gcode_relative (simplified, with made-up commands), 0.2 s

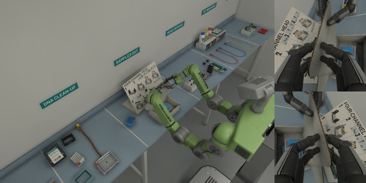R 693 -46 253, 47 67 -57, 86 -22 46, 0, tips 18 -7 146, 18 7 147, -18 7 146, -18 -8 146. L 691 57 254, 49 -66 -57, -86 -24 -46, 0, tips 19 6 146, 18 -8 147, -18 -8 146, -18 7 146. Base. Camera -82 919 1429, 54 -46 -71, -68 -73 -5

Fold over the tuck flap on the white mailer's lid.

T1 G91 G1 X-9.2 Y-0.4 Z-3.3 A-0.4 B-7.7 C1.3 S0.4
T2 G91 G1 X-9.1 Y-0.2 Z-3.5 A0.6 B-7.7 C-1.3 S0.0
T2 M100 (thumb) 0.0 -1.6 -0.9
T2 M100 (index) 0.0 2.2 -1.4
T2 M100 (middle) 0.0 2.0 -1.2
T2 M100 (ring) 0.0 -2.0 -1.1
